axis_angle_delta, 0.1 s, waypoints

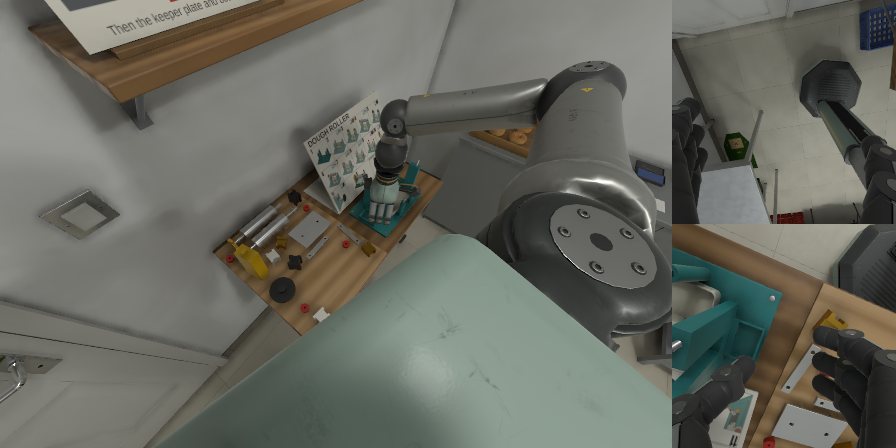R 399 -425 152, -3 -3 -100, -66 75 0, 47, tips 0 -33 145, 23 32 146, 0 31 146, -23 31 146. L 294 468 577, 0 -2 -100, 0 -100 2, 126, tips 0 76 145, 23 -74 147, 0 -74 147, -23 -74 147. Base. Head -36 56. Camera 110 -42 767, 45 -33 -83, -59 -81 0

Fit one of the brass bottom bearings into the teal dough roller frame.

right position: -1.8 2.7 -3.4; rotation: 0.03 -0.05 -1.00 18.5; gripper: 4.7; thumb: 0.0 0.0 0.0; index: 0.0 0.0 0.0; middle: 0.0 0.0 0.0; ring: 0.0 0.0 0.0
left position: 0.0 0.0 0.0; rotation: -0.61 -0.79 0.08 0.7
base: 0.0 0.0 0.0
head: 0.2 0.0
